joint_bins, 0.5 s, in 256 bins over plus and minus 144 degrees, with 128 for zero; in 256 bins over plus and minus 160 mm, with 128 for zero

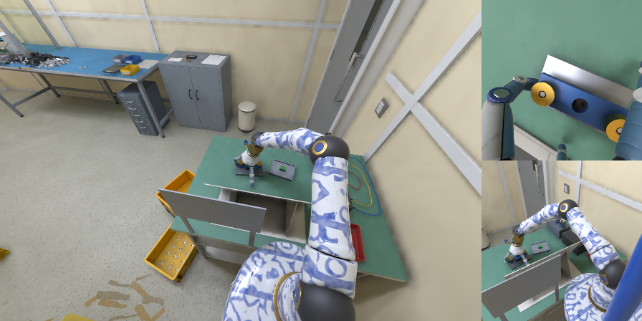R joints 5 62 43 81 -41 39 138, 604 262 35, 13 26 -96, -1 -97 -26, 142, tips 0 -45 142, 98 56 127, -98 56 127. Torso joints 595. Base. Head 11 49. Camera 16 169 767, 65 13 -75, 20 -98 0

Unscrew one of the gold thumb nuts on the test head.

128 128 128 128 128 128 128 255 128 131 128 128 128 128 128 128 128 128 128 128 128 128 128
